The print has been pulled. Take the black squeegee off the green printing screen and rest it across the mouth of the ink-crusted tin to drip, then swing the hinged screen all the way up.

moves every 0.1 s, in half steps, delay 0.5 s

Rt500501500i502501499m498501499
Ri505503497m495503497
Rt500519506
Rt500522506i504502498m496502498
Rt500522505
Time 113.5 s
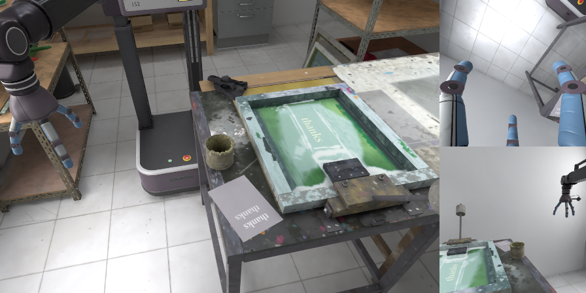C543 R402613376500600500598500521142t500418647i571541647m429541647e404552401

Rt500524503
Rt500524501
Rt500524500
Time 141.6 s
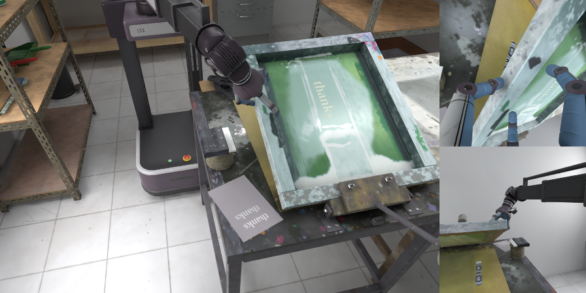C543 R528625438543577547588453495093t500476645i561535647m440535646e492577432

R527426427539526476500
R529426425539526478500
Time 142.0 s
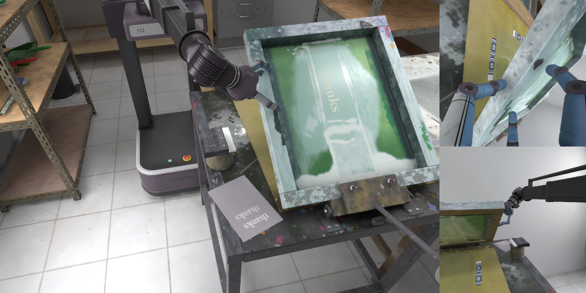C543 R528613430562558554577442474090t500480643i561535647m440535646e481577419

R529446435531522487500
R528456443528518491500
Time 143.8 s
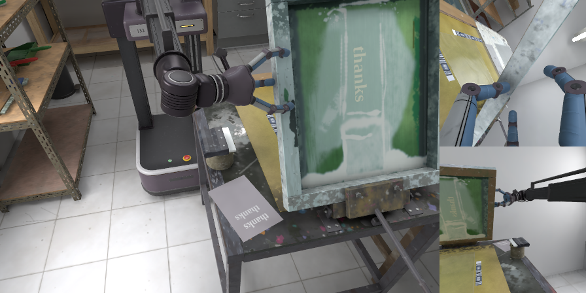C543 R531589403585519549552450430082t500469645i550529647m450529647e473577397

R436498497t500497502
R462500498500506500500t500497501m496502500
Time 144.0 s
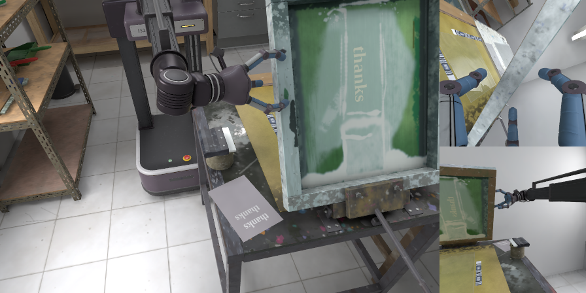C543 R525589403586519546549450429113t500428644i553531647m447531647e467577399

R482500501
R496500502
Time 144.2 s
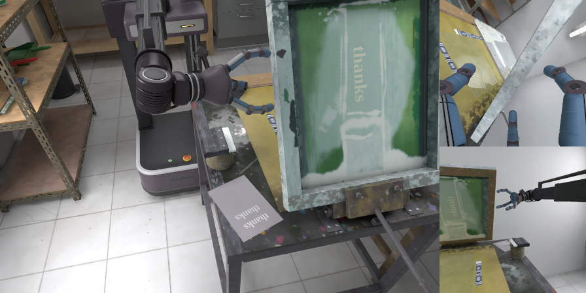C543 R516589402588519543546450427132t500423645i563536647m437537647e458577400

hold
hold
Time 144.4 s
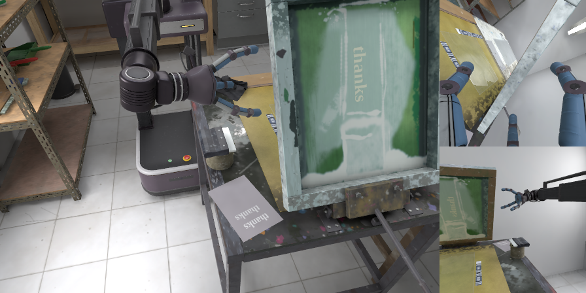C543 R510589401590519540544450425142t500420647i570541646m430541646e452577402

hold
hold
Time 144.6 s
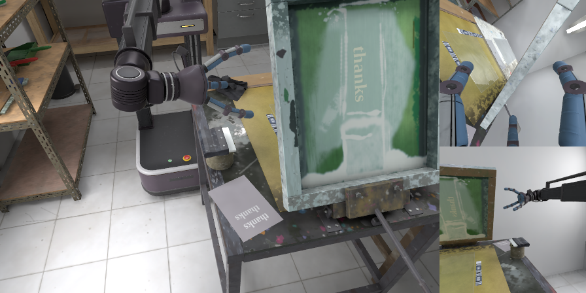C543 R508589401590519539543450425142t500418647i571541646m428542646e449577402

hold
hold
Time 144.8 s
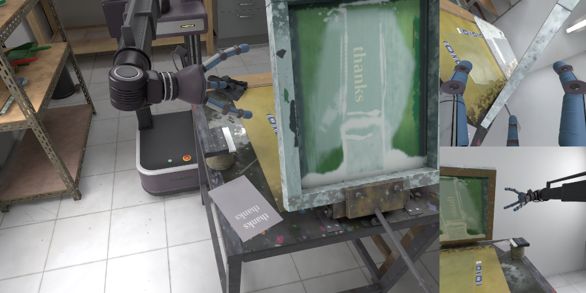C543 R508589402590519539543450425142t500417647i571541646m429541647e449577402

hold
hold
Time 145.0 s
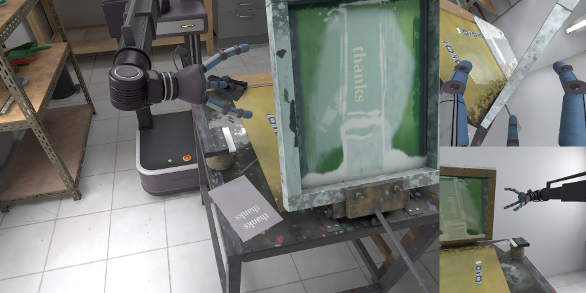C543 R508589402590519539543450425142t500417647i571541646m429541647e449577403

hold
hold
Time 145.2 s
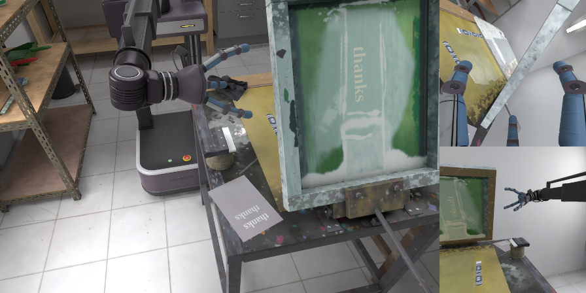C543 R508589402590519539543450425142t500417647i571541646m429541647e449577403

hold
hold
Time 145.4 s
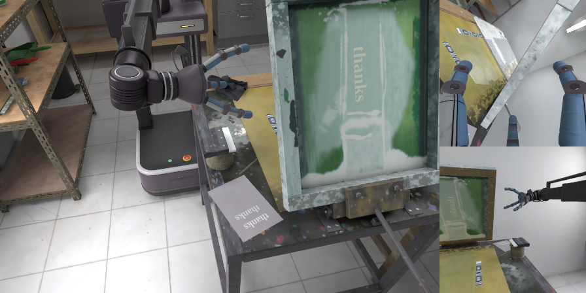C543 R508589402590519539543450425142t500417647i571541646m429541647e449577403

hold
hold
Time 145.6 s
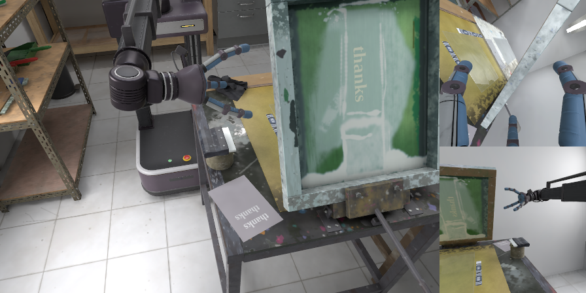C543 R508589402590519539543450425142t500417647i571541646m429541647e449577403

done
